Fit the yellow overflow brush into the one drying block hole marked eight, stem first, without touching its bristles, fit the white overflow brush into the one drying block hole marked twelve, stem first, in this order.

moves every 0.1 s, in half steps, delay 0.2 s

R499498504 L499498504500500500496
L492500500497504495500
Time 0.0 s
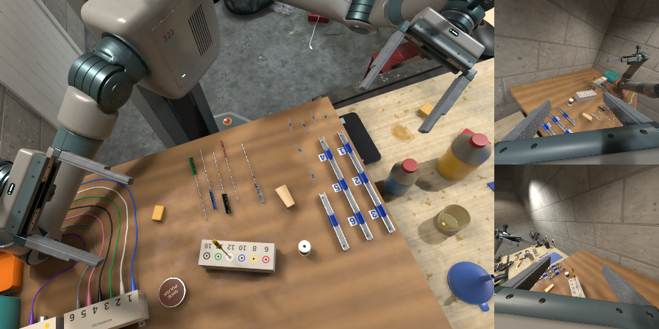C562 R427618288591529470461532414128e338677300 L548630340438534430423460549128e558660446

L482504496495508487495
L467510490489514475500
L458514488487520466495
L450516484484524461500
L450518484485526460495
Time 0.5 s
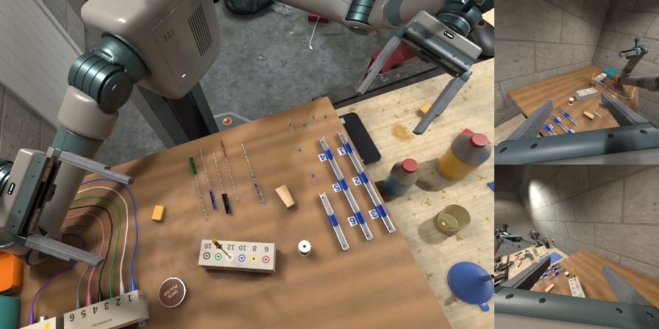C562 R428618288591529470461532414128e337677300 L544632339437538432422471556114e557660444

L448520484483526459500
L448518484483526457495
L449518482483526457500
L449518482483526457496
L449518482485526458500
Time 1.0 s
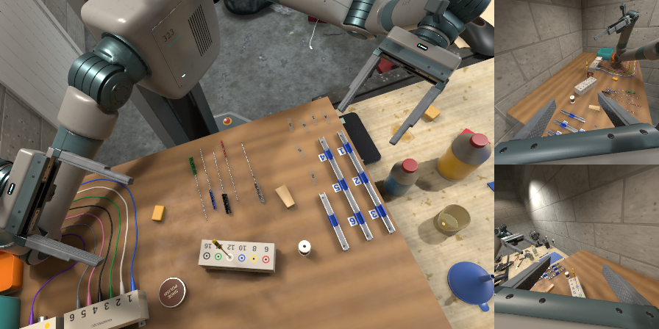C562 R428618288591529470461532414128e337677300 L534636335438548438430501571104e556658439

L449518482485526460495
L451518482483526459500
L451520482483526459496
L451518482483526457500
L451518482485526458496
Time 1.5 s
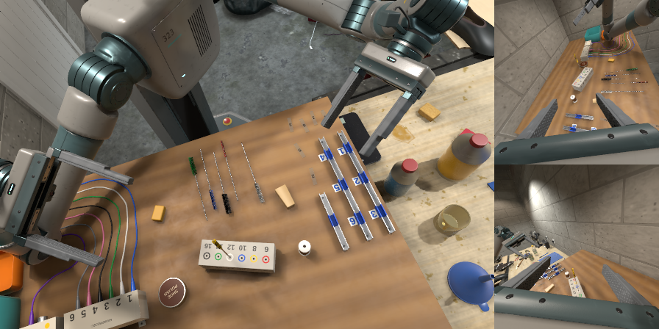C562 R427618288591529470461532414128e337677300 L524640331443559443448528581091e554656433

L451516482483526457500e487490466
L451518481483526457497
L451518481483526459500
L453518481483526459496
L451516481485526460500
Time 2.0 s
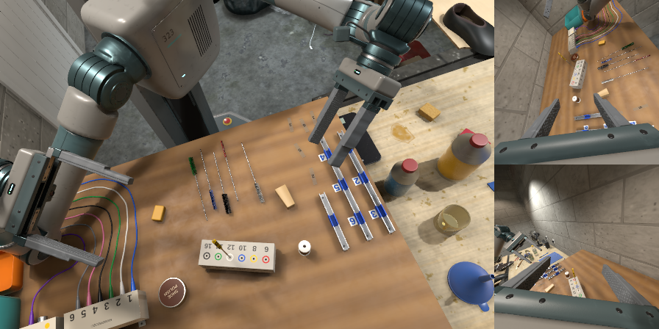C562 R427618288591529470461532414128e337677300 L514644327452568445475550583084e552654428

L451516481485526458500
L453516481483526457500
L453516481483526457495
L453516481483526457500
L454514479483526459500
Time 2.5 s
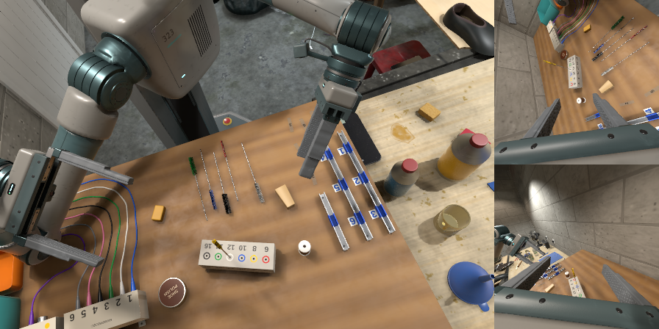C562 R427618288591529470461532414128e337677300 L504648322462574444507562578075e550652422

L452514479483526459500
L452514479483526459496e482492469
L452514479483526457500e482490469
L452514479483526457500e482488469
L452514479483526457500e484486472
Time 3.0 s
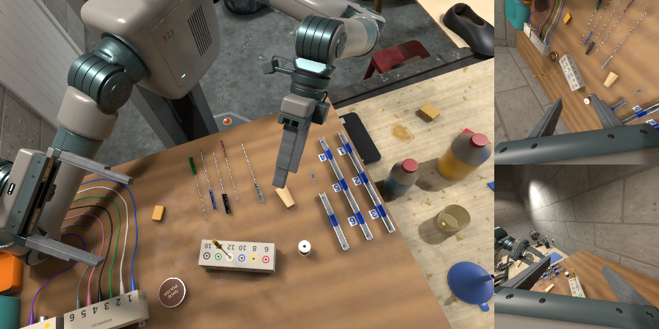C562 R427618288591529470461532414128e337676299 L494652317474576441539564566071e547649417

L452512479483526459500e480486469
L454512479483526459500
L452512479483526457500
L452512479483526457500
L450512478485526458500
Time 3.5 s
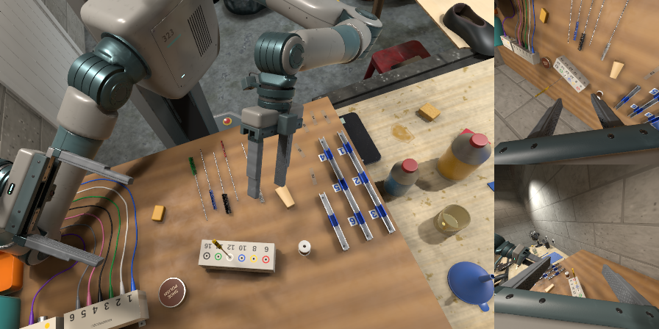C562 R427618288591529470461532414128e337676299 L485655313485575435568555548071e544646411

L452512477485526460500
L452512477483526459500
L450510478483528459500
L450510478483528457500e476488470
L450510478483526457500
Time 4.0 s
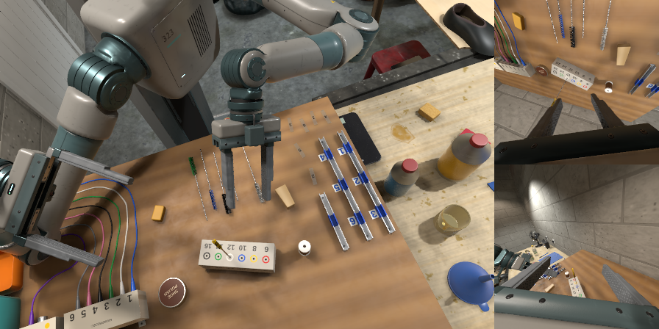C562 R427618288591529470461532414128e337676299 L475658308494570428589536528071e540642406

L450510478483526457500
L450512476483526459500
L449512472483526459500
L458516468485522466500
L473522465491514477500
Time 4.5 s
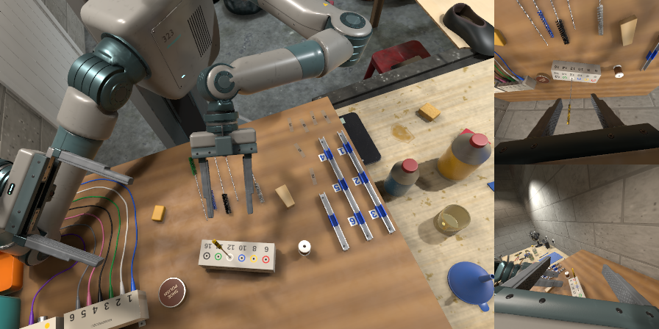C562 R427618288591529470461532414128e337676299 L465660302499561421599510507071e534639400

L486520470
hold
hold
hold
hold
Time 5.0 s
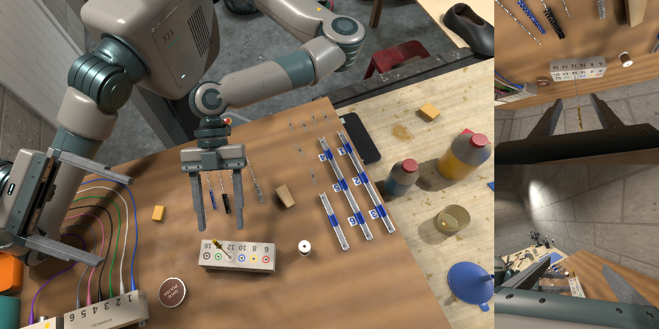C562 R428618288591529470461532414128e337676299 L461664297500558418600500501071e531639397

hold
hold
L499496504
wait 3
L501514486498500498475
L502530466498502498460
L503548443500502498460e475536484
L504552431500500500475e466540478
L502546439e470534481
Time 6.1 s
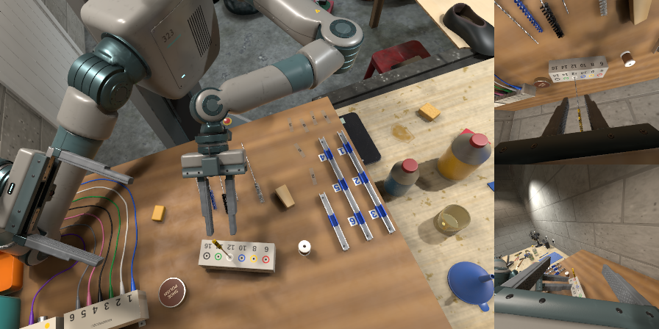C562 R427618288591529470461532414128e337676299 L461668292500558418600499500030e529641396

L501536453498500500500e475522484
L500520473
hold
hold
L500498500500500500486
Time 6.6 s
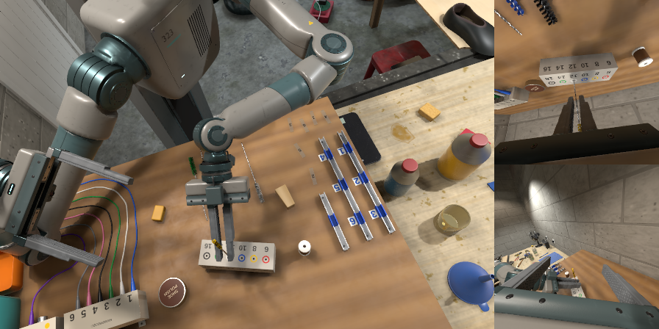C562 R427618288591529470461532414128e337676300 L461675283500558418600500500014e525646393

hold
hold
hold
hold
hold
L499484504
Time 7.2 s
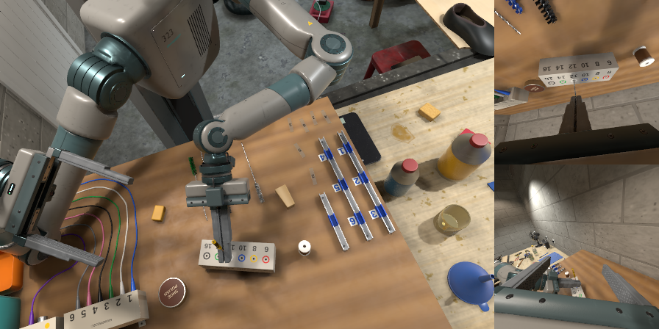C562 R427618288591529470461532414128e337676300 L461675282500558418600500500002e525646393

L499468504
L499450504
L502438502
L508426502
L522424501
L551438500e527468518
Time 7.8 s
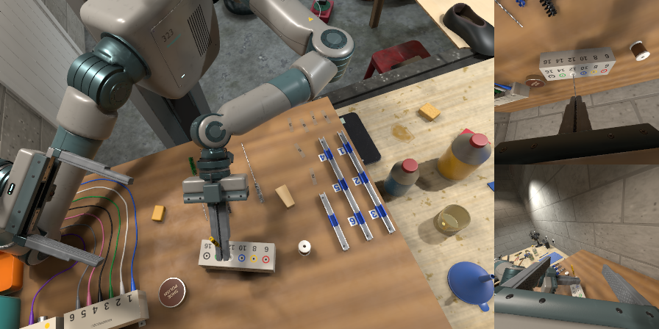C562 R427618288591529470461532414128e337676300 L461668282500558418600500500003e525639392

L578466500e538488531
L574496499
L556514498
L529520500
L514520503
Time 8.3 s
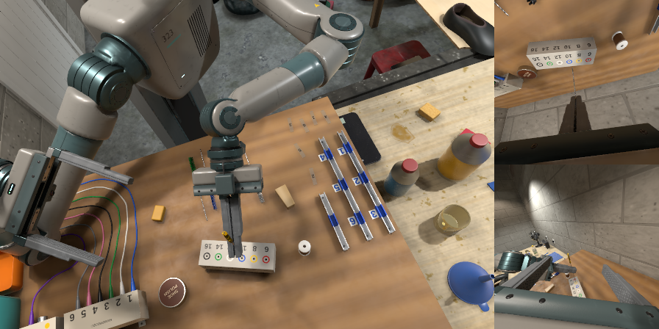C562 R428618288591530470461532414128e337676299 L473660282500558418600500500002e532636397

L503514503
L500508502
L500504502
hold
hold
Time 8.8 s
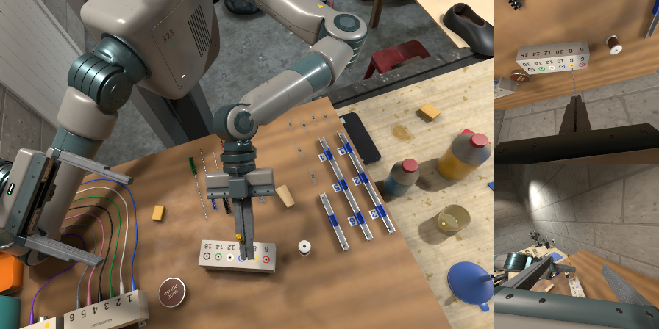C562 R427618288591529470461532414128e337676299 L475663281500558418600500500002e532638398

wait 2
L499502504
L499506504
L499508504
L499506504
L500508502
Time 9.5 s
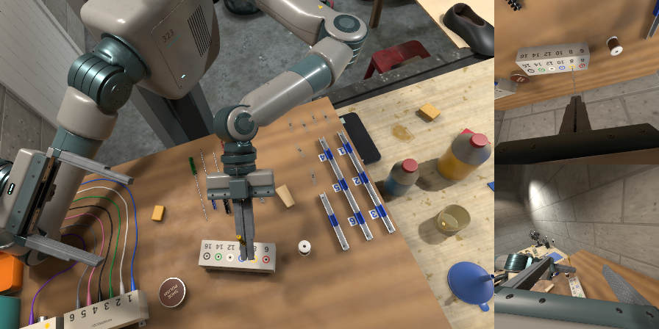C562 R427618288591529470461532414128e337676299 L475664281500558418600500500002e532639398

L500508502
L500506502
hold
L499500504
hold
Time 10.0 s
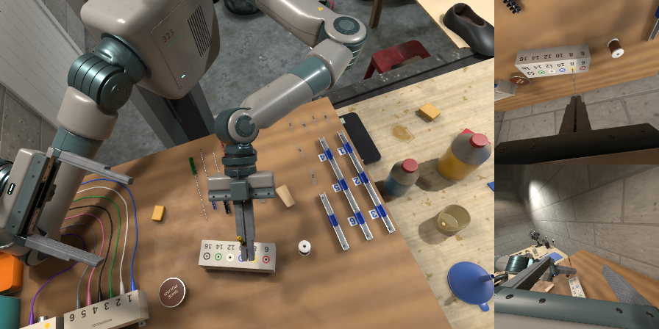C562 R427618288591529470461532414128e337676299 L475666281500558418600500500002e532640398

hold
L500502502
L500506502
L500512502
L499516504
L499520504
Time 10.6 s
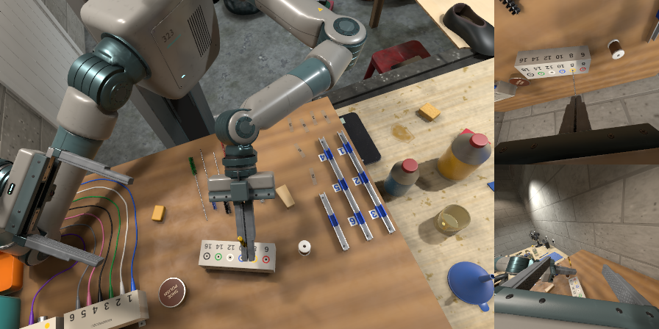C562 R427618288591529470461532414128e337676299 L475668281500558418600500500002e532641398

L499524504
L500526502
L500526502500500502500
L500522502
L499516504
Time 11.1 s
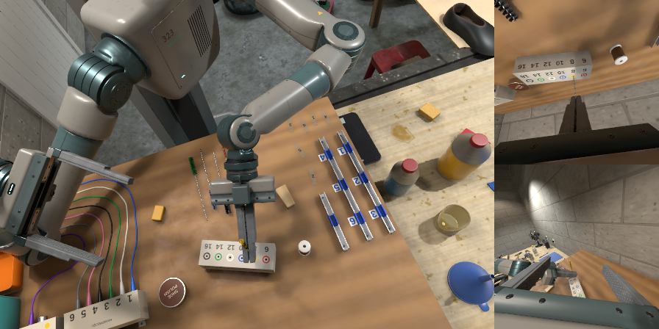C562 R427618288591529470461532414128e337676299 L475673281500558418600500500002e532644399

hold
hold
hold
hold
L500498502500500500520
hold
